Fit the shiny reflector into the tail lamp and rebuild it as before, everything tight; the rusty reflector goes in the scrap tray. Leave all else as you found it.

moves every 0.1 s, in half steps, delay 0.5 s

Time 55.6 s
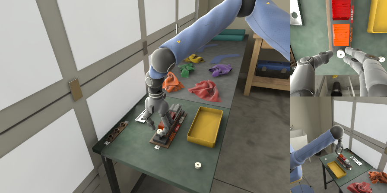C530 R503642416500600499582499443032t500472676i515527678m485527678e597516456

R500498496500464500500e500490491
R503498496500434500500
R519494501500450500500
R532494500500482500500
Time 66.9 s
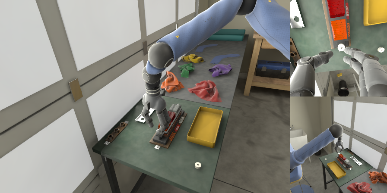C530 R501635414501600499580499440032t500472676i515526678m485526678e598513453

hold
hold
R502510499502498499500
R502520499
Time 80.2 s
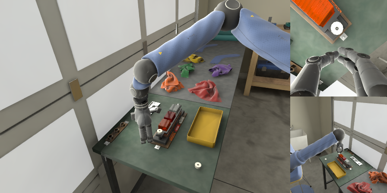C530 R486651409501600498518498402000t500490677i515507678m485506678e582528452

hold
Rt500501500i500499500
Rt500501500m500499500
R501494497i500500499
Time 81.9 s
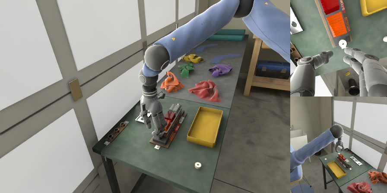C530 R497636413500600499569499427032t500472677i515527678m485526678e593516452

R501500497
hold
R501498497
hold
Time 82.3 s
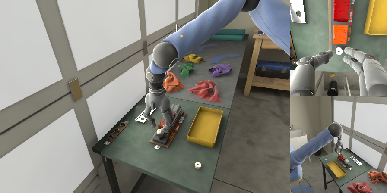C530 R504636415501600499588499452032t500472677i515527678m485526678e600511453

hold
R499510498
R498522497499498498500
R500522496
R498512497
R488502500
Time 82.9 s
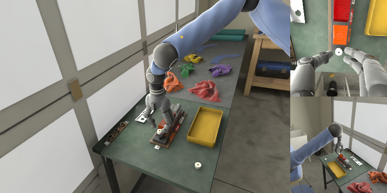C530 R504637415501600499588499452032t500472677i515527678m485526678e600511453

R475498496
R462498464
R464498435
R503500443i500493499e485498485
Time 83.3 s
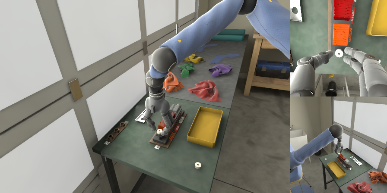C530 R503641415502600499588498453032t500472677i515527678m485526678e598513454

R552498482
R570494534
R559496568
R528500555
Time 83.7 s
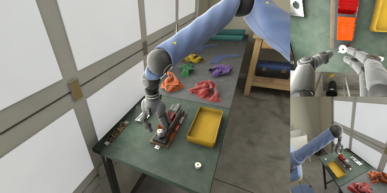C530 R498641410502600498588498453034t500472677i515532679m485526678e594515451

R508504518501502497500t500508498
R480500461t500507498e467498473
R462498423t500506499e442498454
R442498434
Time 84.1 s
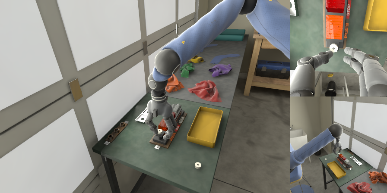C530 R506641410500600499588499453037t500467678i515526678m485526678e597513453

R434498480
R469498538t500499500
R518498570
R561496555e559496545
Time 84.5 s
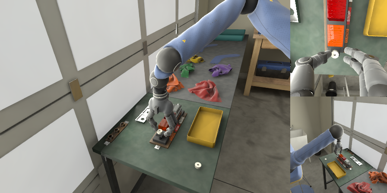C530 R506641412501600499588499452036t500467677i515526678m485526678e600513455

R569498521t500499500e553492534
R529498458e505496502
R479498422e457500469
R442500434
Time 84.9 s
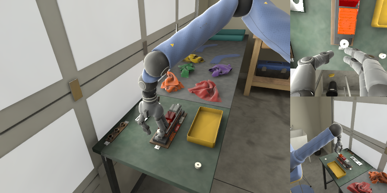C530 R497641411502600499588498452033t500474676i515531679m485526678e591515449

R434500480
R470498537
R521496571
R562494557e559496545
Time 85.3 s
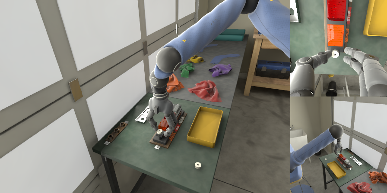C530 R506641411501600499588499452037t500467677i515526678m485526678e600513455

R568498519e553492534
R529498458e505496502
R479498422e457502469
R442500436e436508455
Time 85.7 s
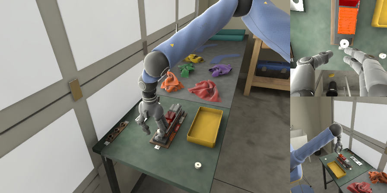C530 R497641411502600499588498452034t500472676i515531679m485526678e591515449

R433500482
R470496537
R523498570
R561496555
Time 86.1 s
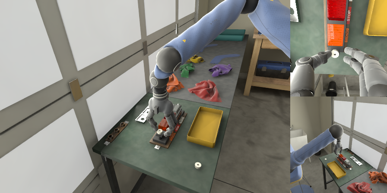C530 R506641411501600499588499452037t500467677i515526678m485526678e600513455

R568498519e552494535
R529498458e505492497
R479496422e458498466
R442500436e437508457
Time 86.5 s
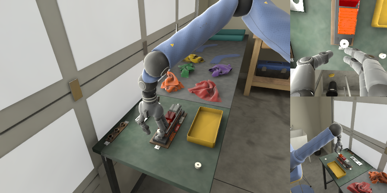C530 R497641411502600499588498452034t500472676i515531679m485526678e591514449

R433500482
R471498539
R520498569498502501500
R542496550499514503500
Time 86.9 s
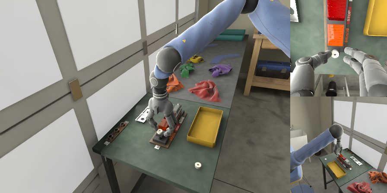C530 R506641411501600499588499452036t500467677i515526678m485526678e600513455

R538502515501528502500
R521502493500542500500e511512516
R507498492500546500500i500499500
R503496496500530500500
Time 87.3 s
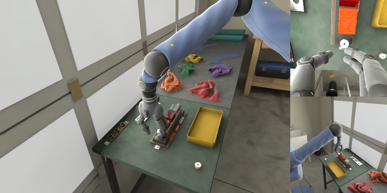C530 R497641411502600499588498452035t500472676i515532679m485526678e591514449

hold
hold
R501498497502500499500
hold
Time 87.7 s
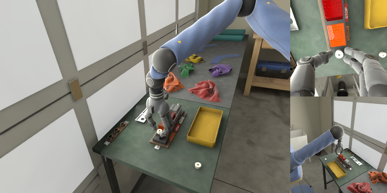C530 R503642415501600498574498433032t500472676i515526678m485526678e598516456

Rt500504500i500496500m500496500
R501500497t500505500i500495500m500495500
R501502497501500502500i500495500m500495500
R501500497501496502500t500505500i500495500m500495500
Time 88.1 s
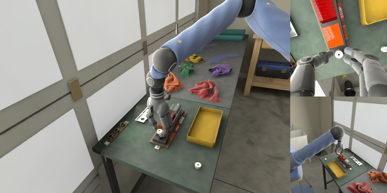C530 R504642415501600498568498427032t500472676i515526678m485526678e599517457

R501496497500490500500t500505500i500495500m500495500
R500494496500486500500t500505500i500495500m500495500
R500492496500486500500t500499500i500495500m500495500
R501492497502486499500t500499500i500495500m500499500
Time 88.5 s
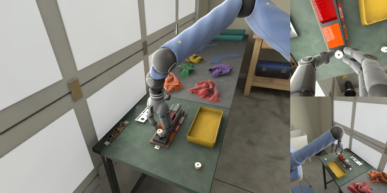C530 R504642415501600499568498427025t500476676i515523678m485523678e598517456

R501492497502486499500t500503499i500499499m500498499
Rt500510497i500497498m500496498
R499492498t500513495i500495497m500493497
R499488498t500511496i500494498
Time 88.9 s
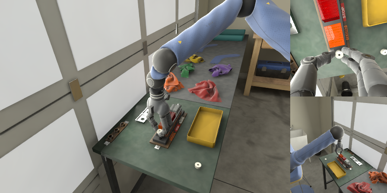C530 R504642415501600499573499432016t500479677i515517678m485518678e598516456

R501480497i500493497m500492497
R503470496
R500464496500502500500
R489466492500514500500i500493498m500491497e497490490
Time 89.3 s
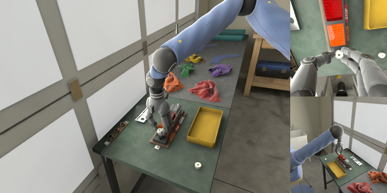C530 R504641415501600499578499438014t500480676i515516678m485517678e598515455

R473478488500530500500t500510496e482500487
R455506481500548500500i500492498e458526491
R446538477500562500500t500511496i500492497e441550496
R442562478500570500500e433566499
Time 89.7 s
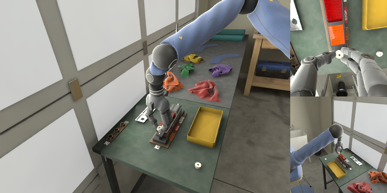C530 R504636415501600499578499437013t500481676i515516677m485517678e599513454

R443572477500568500500e433574499
R454574480501554502500e444570502
R469568485501538502500e456562504
R485552490499522503500e474546507
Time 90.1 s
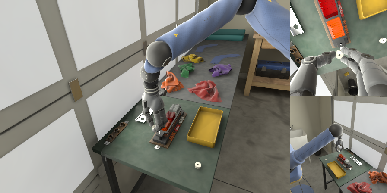C530 R497635412501600499559498419013t500481676i515516678m485517678e595513452

R494536494
R499518498
R501510497
R501504497
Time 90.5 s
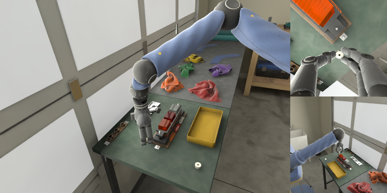C530 R486651409501600498518498402012t500481676i515516678m485517678e582527451

hold
hold
hold
R501498497t500505498i500496498m500495498
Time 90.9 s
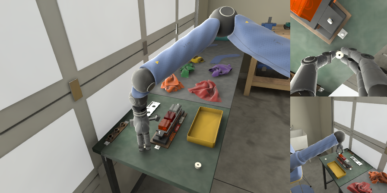C530 R484658408500600498511498401012t500481676i515516678m485517678e578534452

R501500497t500499500i500499500m500499500
Rt500498500i500501500m500502500
Rt500498500i500503500m500503500
Rt500497500i500504500m500504500
Rt500492500i500510500m500509500
Rt500481500i500518500m500517500
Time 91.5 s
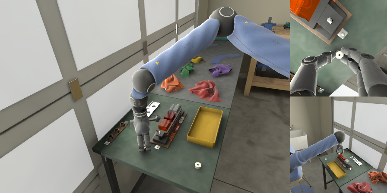C530 R484659408500600498511498401013t500481676i515516678m485517678e578534452

R501496497t500470499i500523500m500522500
R501480497t500471499i500518500m500518500
R502460499t500487500
R507432505500494500500t500502501m500504500
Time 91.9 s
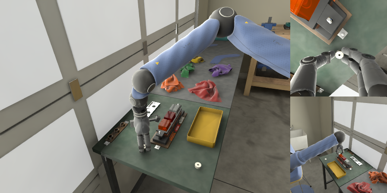C530 R484659408500600498511498401018t500479676i515518678m485520678e578534452

R518416515502486499500t500507501e534448495
R541414537502470499500e556440506
R563424559502454499500t500503500e574444523
R577444576500440500500e587450534
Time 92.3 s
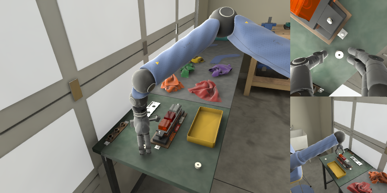C530 R484658408500600498512498401067t500451676i515540678m485540678e578534452

R583464584501434497500
R586482585501432497500
R584494581502434499500e587480536
R575508573502440499500e574496539
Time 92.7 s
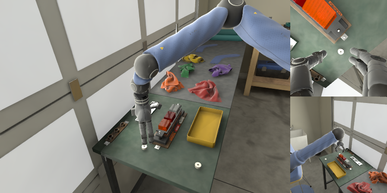C530 R489642412500600499523499403069t500453676i515544678m485544678e587523452

R562518557502452499500e552526549
R537536534501472497500e522542543
R515548515501488497500
R503546501502496499500
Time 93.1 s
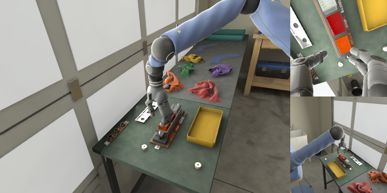C530 R506634429501600499565499424068t500454676i515544678m485544678e607514460

R500534496
R503522496
R501514497
hold
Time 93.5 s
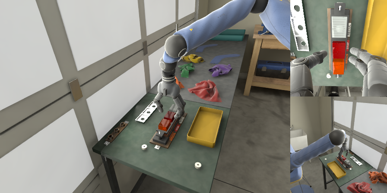C530 R519638442500600499587499451068t500454676i515544678m485544678e619517469

hold
hold
hold
hold
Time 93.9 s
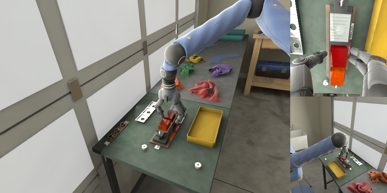C530 R519647443501600500588499452068t500454676i515544678m485544678e618521472

R501500497500498500500t500505500i500495500m500495500
R498502497
Rt500505500m500495500
R501498497t500505500i500495500m500495500
Rt500505500m500495500
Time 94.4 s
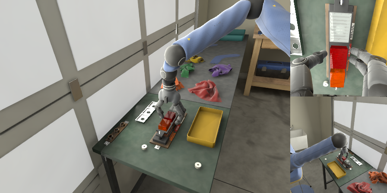C530 R519648443501600500588499452068t500454676i515544678m485544678e617522472

Rt500500501i500496500m500495500
Rt500503499i500498500m500498499
Rt500510498i500495499m500494499
Rt500516496i500491498m500490498
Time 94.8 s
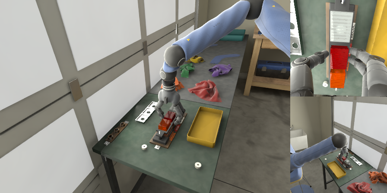C530 R519648443501600500588499453058t500459676i515540678m485539678e617522472

Ri500490498m500489498
Rt500516497i500488498m500487498
R501496497
R500490496
R500486496t500515496m500487497
R501480497
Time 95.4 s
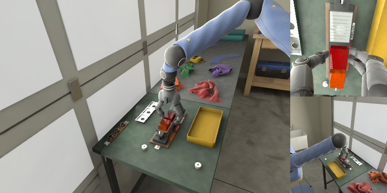C530 R519648443501600500588499453053t500461676i515537678m485537678e617522472

R501476497
R499472498
R501470497e502486492
R501464497499500498500e504484491
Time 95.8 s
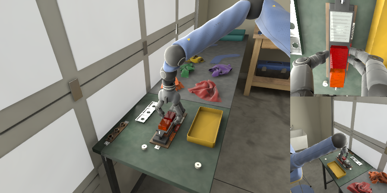C530 R519648442501600499588499453053t500462677i515537678m485537678e617522472

R501458493499504498500e506484490
R497450474500520500500e503484489
R494446453500538500500e495486487
R491456434500556500500e484494488
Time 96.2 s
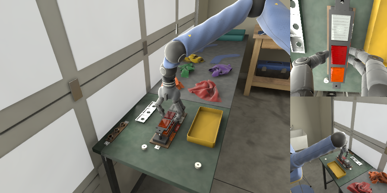C530 R519643443501600500588499453053t500462676i515537678m485537678e618520471

R492476424500568500500e475504491
R492492420500572500500e468514495
R491502418500570500500e463520495
R491512418497570499500e459524496
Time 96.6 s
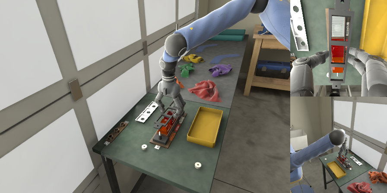C530 R519634439501600499583499444053t500462676i515537678m485537678e620516469

R489518419498572501500e457526497
R490528421498572501500e452532497
R492538420498570501500e450538496
R492552420498568501500e442548494
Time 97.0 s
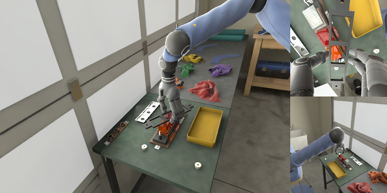C530 R517630424501600499547499412053t500462676i515537678m485537678e615515466

R492566424498566501500e441556496
R494574444498550501500e450556500
R497572465498530501500e462552505
R500554484498514501500
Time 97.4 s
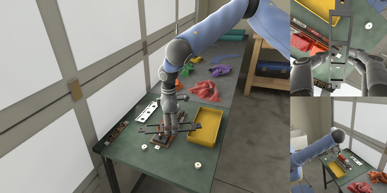C530 R515635407500600498496498400053t500462676i515537678m485537678e606519464

R502536495
R501520497
R501512497
hold
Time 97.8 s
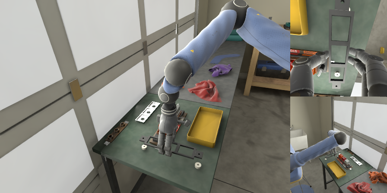C530 R513650393499600498455498411053t500462676i515537678m485537678e593529462

hold
hold
hold
hold
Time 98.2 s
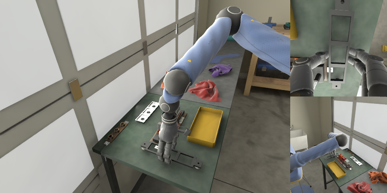C530 R513658392499600498452498412053t500462676i515537678m485537678e589536463

R501500497t500511497i500491498m500491498
Rt500504499i500497499m500497499
Rt500499500i500501500m500501500
Rt500498500i500502500m500502500
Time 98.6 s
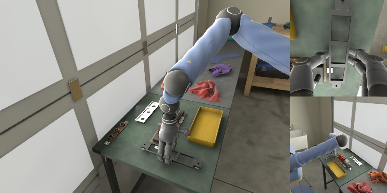C530 R513658392499600498452497412053t500462676i515537678m485537678e589536463

Rt500497500i500503500m500503500
R499498498t500496500i500504500m500504500
R499486498t500496500i500504500m500504500
R501476497
R501472497
R501476497
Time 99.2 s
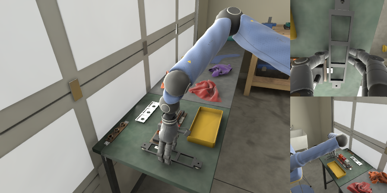C530 R513658392499600498452497412057t500460676i515539678m485539678e589536463

R501480497
R501486497
hold
hold
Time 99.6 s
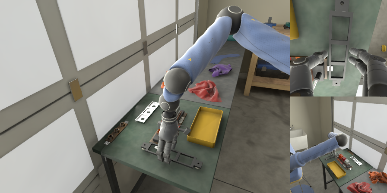C530 R513655392499600498452497412065t500456676i515543678m485543678e590535463

hold
R501482502500494500500t500505500i500495500m500495500e508486498
R500462509500486500500
R499438523502468499500t500505500i500495500m500495500
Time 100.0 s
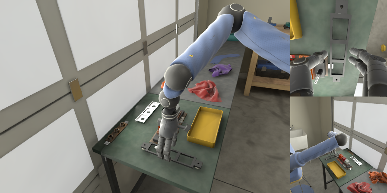C530 R513652392499600498452497412065t500456676i515543678m485543678e591533463

R498428538502448499500t500502500i500499500m500498500
R498426549500434500500t500507499i500495499m500495499e545452498
R498434554502430499500t500502500i500498500m500497500e544452496
R498442554502428499500t500507499i500494499m500494499e537458493
R495450553502426499500t500498501i500501501m500501501e532464491
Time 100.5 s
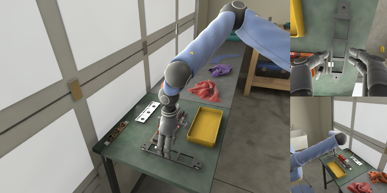C530 R513648393499600497456497410059t500459676i515540678m485540678e593530462

R497458552502426499500m500502500e527468492
R497464552503428501500e526470493
R497476552503428501500t500498500i500501500e521476493
R499492551502430499500e514486497
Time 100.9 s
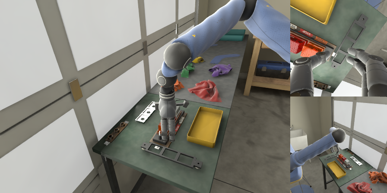C530 R512634403500600497500497400049t500464676i515536677m485536678e602520462

R499520547502436499500e504500503
R498544538503446501500
R500566521503466501500
R501574506
